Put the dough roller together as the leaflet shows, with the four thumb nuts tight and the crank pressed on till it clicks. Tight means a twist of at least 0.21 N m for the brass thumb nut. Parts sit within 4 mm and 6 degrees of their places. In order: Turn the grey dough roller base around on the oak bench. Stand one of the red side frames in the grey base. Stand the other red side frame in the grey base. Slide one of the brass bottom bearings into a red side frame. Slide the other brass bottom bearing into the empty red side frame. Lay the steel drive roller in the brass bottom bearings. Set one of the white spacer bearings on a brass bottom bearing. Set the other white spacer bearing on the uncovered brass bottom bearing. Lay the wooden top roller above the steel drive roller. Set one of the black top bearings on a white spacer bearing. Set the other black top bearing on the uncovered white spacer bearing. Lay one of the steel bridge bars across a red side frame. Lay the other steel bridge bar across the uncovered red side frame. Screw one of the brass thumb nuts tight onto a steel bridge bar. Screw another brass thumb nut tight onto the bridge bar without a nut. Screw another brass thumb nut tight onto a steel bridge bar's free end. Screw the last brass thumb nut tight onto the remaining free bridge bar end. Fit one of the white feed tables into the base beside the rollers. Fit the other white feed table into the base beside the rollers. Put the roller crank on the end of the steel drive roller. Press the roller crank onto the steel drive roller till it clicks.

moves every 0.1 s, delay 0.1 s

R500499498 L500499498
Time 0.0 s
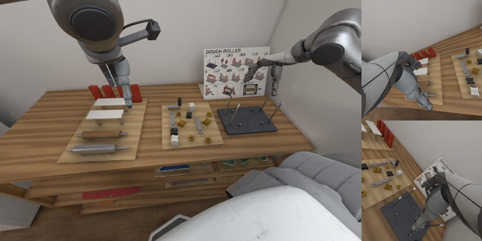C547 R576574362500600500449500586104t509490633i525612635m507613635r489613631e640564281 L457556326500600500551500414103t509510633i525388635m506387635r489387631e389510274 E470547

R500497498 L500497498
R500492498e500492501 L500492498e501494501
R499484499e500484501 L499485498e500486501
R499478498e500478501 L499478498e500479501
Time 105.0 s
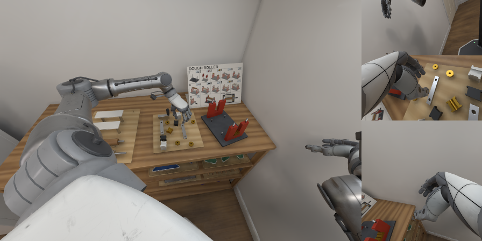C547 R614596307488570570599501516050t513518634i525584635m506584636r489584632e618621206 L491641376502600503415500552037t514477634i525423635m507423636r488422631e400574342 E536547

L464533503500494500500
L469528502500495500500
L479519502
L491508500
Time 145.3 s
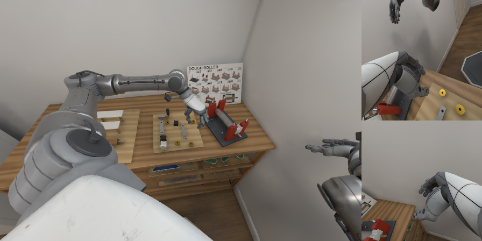C547 R614596307488570570599501516050t513518634i525584635m506584636r489584632e618621206 L511625355498600495409500541038t514476634i525423635m507422635r488422631e409570349 E536547

L448525491495483502500
L451529491496486502500
L453533492496488501500
L455534492496489501500
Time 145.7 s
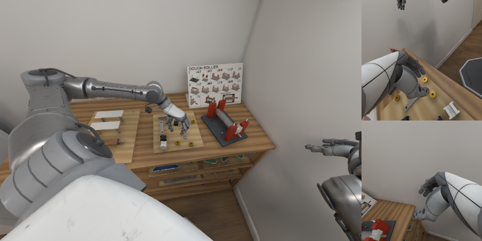C547 R614596307488570570599501516050t513518634i525584635m506584636r489584632e618621207 L490636351498599488402500519038t514476634i525423635m507422635r488422631e390561337 E536547

L459532493497490501500
L465527493498491501500
L475519495499494501500
L487509496499497501500
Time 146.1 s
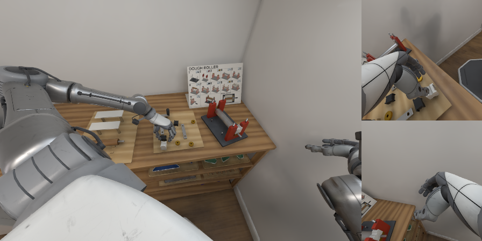C547 R614596307488570570599501516050t513518634i525584635m506584636r489584632e618621207 L474649349500599483400500505038t514476634i525423635m507422635r488422631e382555329 E536547

hold
hold
hold
hold
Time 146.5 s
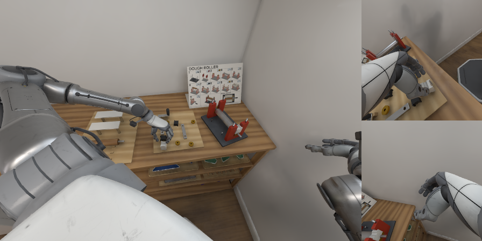C547 R614596307488571570599501516050t513518634i525584635m506584636r489584632e618621207 L472650348499598482400500503038t514476634i525423635m507422635r488422631e381554327 E536547

hold
L502498498
hold
L502499498
hold
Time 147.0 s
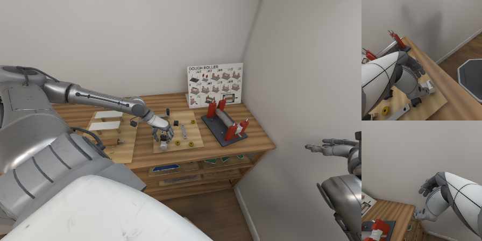C547 R614596307488571570599501516050t513518634i525584635m506584636r489584632e618621207 L472650348499598482400500503038t514476634i525423635m507422635r488422631e381555328 E536547

hold
L499507499
L499515499
L499519499501500499500
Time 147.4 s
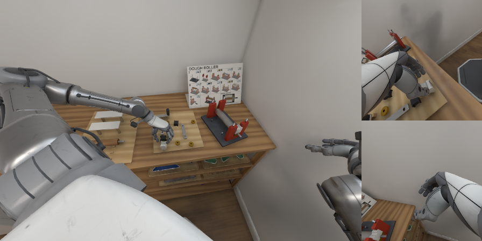C547 R614596307488570570599501516050t513518634i525584635m506584636r489584632e618621207 L472652348499598482400500503038t514476634i525423635m507422635r488422631e381556328 E536547

L500519500e503515502
L500516499
L501512499
L500506498
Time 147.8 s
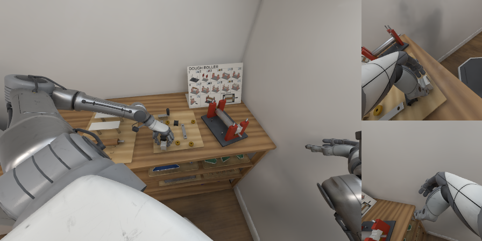C547 R614596307488571570599501516050t513518634i525584635m506584636r489584632e618621207 L472659348500599483400501503038t514476634i525423635m507422635r488422631e382562328 E536547

hold
hold
hold
L500499499t501497500i500501500m500502500r500502500
L500500499t501494500i500504500m500505500r500505500
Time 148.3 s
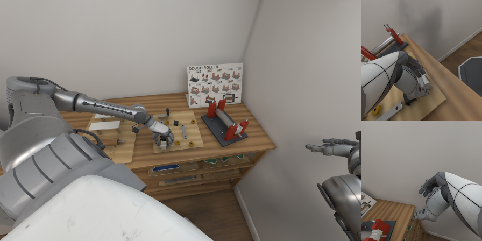C547 R614596307488571570599501516050t513518634i525584635m506584636r489584632e618621207 L472660348500599483400500503037t514476634i525423635m507423635r488422631e382563328 E536547

Lt501494500i500507500m500508500r500505500
Lt501495500i500504500m500505500r500505500
Lt501495500i500504500m500505500r500505500
Lt500495499i500501500m500501500r500506500
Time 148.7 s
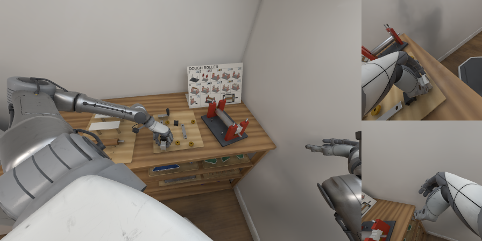C547 R614596307488571570599501516050t513518634i525584635m506584636r489584632e618621207 L472661348500599483400500503027t515471635i525428635m507428636r488428631e382563328 E536547

Lt501487496i499506498m500504498
L500498499t502478493i499510497m500506497r500503499
L500491499t502477492i499512496m499507497r500504499
L502482499500499500500t502477493i499512497m499508498
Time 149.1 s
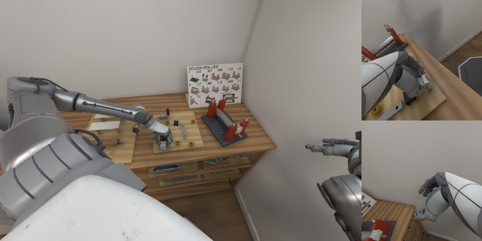C547 R614596307488571570599501516050t513518634i525584635m506584636r489584632e618621207 L472660348500599483400500503024t515469634i525429635m507429635r488431632e382562328 E536547

L507470503500496500500t502478493m500508497
L513461509500493500500t502478493m500508497
L520455515500488500500t502477493r501504499
L527455520500483500500t502477492
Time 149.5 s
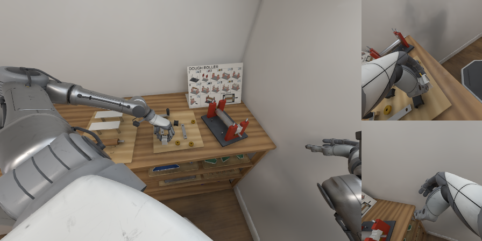C547 R614596307488570570599501516050t513518634i525584635m506584636r489584632e618621207 L476648351501599483400500496024t515469634i525429635m507429635r488432632e381556328 E536547

L533456524500480500500t502477492
L536456527500478500500t502477492
L538459528500476500500t502478493
L538464527500475499500t502478493
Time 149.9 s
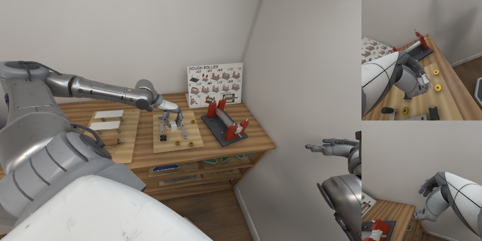C547 R614596307488571570599501516050t513518634i525584635m506584636r489584632e618621207 L491628363506598484407499464024t515469634i525429635m507429635r489432632e385555333 E536547

L538471527500473499500t502478493
L537478527500471500500t502478493
L537483527501470500500t502478493
L538486527501470500500t502478493
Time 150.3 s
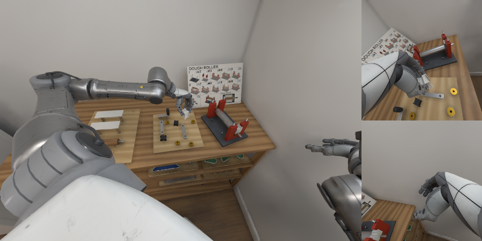C547 R614596307488571570599501516050t513518634i525584635m506584636r489584632e618621207 L505619374511598486425499434024t515469634i525429635m507429635r489432632e392565338 E536547

L539487526501469500500t501478493
L539488526501469500500t501478493
L538488526501469500500t501478493
L539489527501469500500t501478493
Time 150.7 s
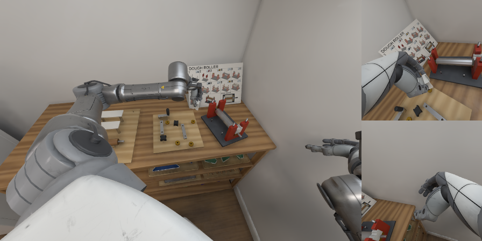C547 R614596307488571570599501516050t513518634i525584635m506584636r489584632e618621207 L522613388517598493464500407024t515469634i525429635m507429635r489432632e418581350 E536547

L540492528500470501500t501478493r500505498
L543497529500471501500t501478493
L546503532501471501500t501478493e578505509
L547507533501472501500t501478493i498512496r500503499e579500504
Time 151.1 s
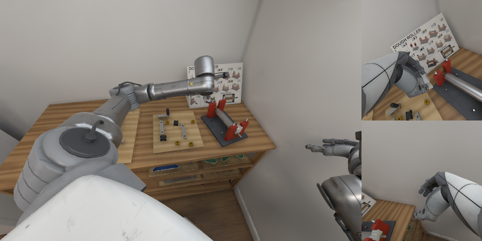C547 R614596307488571570599501516050t513518634i525584635m506584636r489584632e618621207 L537611399518598499501499400024t515469634i525429635m507429635r488432631e439585355 E536547

L544512531501475501500t501478493e575498499
L539517527501479501500t501478493
L529522520501485500500t501478493r501503499
L519525513501490500500t501478493
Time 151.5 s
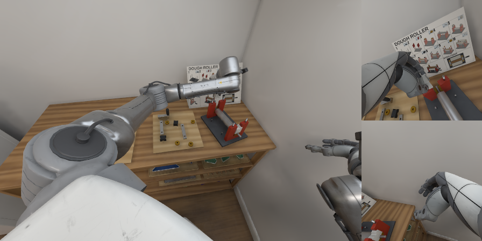C547 R613596306488571570599501516050t513518634i525584635m506584636r489584632e617621206 L554616412516599505534499406024t515469634i525429635m507429635r488432631e468585355 E536547

L509525506501494500500t501478493
L502522501t501478493
L498515499t501478493
Lt501478493
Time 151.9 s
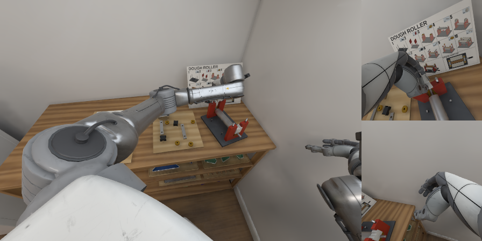C547 R613596306488570570599501516050t513518634i525584635m506584636r489584632e617621206 L557626415516598507540500409024t515469634i525429635m507429635r489432631e478588352 E536547

Lt501478493
Lt501478493
Lt501478493
Lt501478493
Lt501478493
L498499499t501478493
Lt501478493
Lt500478493
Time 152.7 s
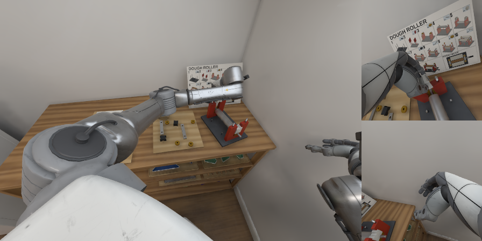C547 R613596306488570570599501516050t513518634i525584635m506584636r489584632e617621206 L557626415516598507540500408024t515469634i525429635m507429635r489432631e478588352 E536547

L499499499t500478493
Lt500478493
L499500499500501500500t500478493
L499501498501502501500t500478493
L498502498501502502500t500478493
L499503498t500478493
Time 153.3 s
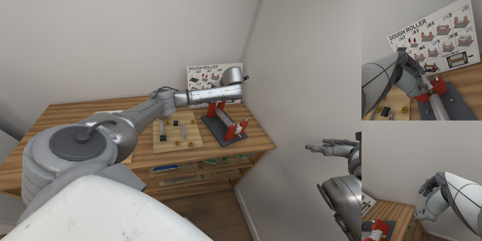C547 R613596306488570570599501516050t513518634i525584635m506584636r489584632e617621206 L557627415515599508539501408024t515469634i525429635m507429635r489432631e477588352 E536547

L499503498t500478493
L499504498t500478493
L499504499t500478493
L499504499t500478493
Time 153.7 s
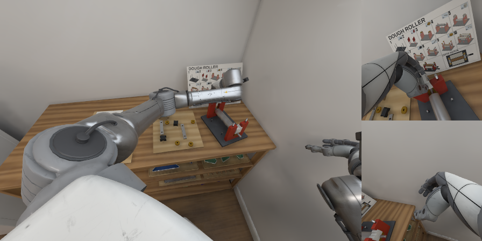C547 R613596306488570570599501516050t513518634i525584635m506584636r489584632e617621206 L557629415514599507538501408024t515469634i525429635m507429635r489432631e477589352 E536547

L499502499t500478493
L499500499501500500500t500478493
Lt500478493
Lt500478493
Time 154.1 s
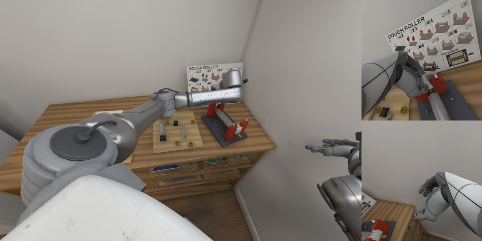C547 R613596306488570570599501516050t513518634i525584635m506584636r489584632e617621206 L557630415514599508538502408024t515469634i525429635m507429635r489432631e477590351 E536547

Lt500478493
L498505499t500478493
L498515499t500478493e502503498
L499523499t500478493
L499526500t500478493
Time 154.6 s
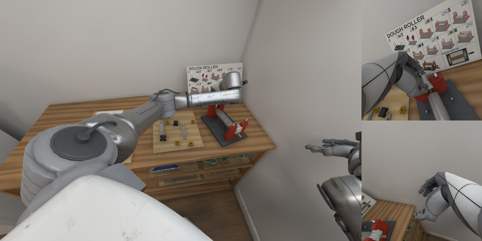C547 R614596306488570570599501516050t513518634i525584635m506584636r489584632e617621206 L557634415514599508538502408024t515469634i525429635m507429635r489432631e477591351 E536547

L499523499t499478493
L498516498t499478493
L499508499t499478493
Lt499478493
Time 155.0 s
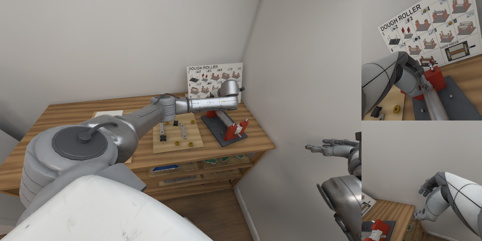C547 R613596306488570570599501516050t513518634i525584635m506584636r489584632e617621206 L557643415514599508538502408024t515469634i525429635m507429635r489432631e478594349 E536547

Lt499478493
Lt499478493
Lt499478493
Lt499478493
Lt499478493
Lt499478493
Lt499478493
Lt499478493
Lt499478493
Lt499478493
Lt499478493
Lt499478493
Lt499478493
Lt499478493
Lt499478493i499511497
Lt499478493
Lt499478493
Lt498478493
